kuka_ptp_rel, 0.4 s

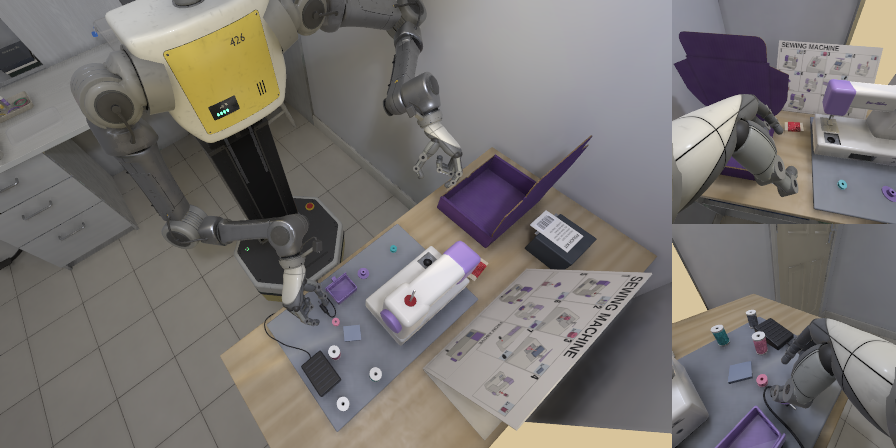R joints 7 12 -43 105 -34 -86 121, 564 -133 63, 53 25 -81, 43 -90 0, 24, tips 14 23 134, 16 78 135, 7 47 81, -11 43 72. L joints -2 69 -28 134 16 -49 104, 515 312 194, 24 -53 -81, -91 -42 1, 37, tips 13 -14 128, 16 -88 129, 7 -47 80, -11 -43 71. Torso joints 783. Base. Camera 805 -187 901, -44 26 -86, 62 78 -8

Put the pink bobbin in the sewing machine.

R: PTP_REL {A1 -0.13, A2 -0.11, A3 -0.22, A4 -2.15, A5 -0.23, A6 1.98, A7 0.95}
R: GRIP(22.9)
L: GRIP(37.5)
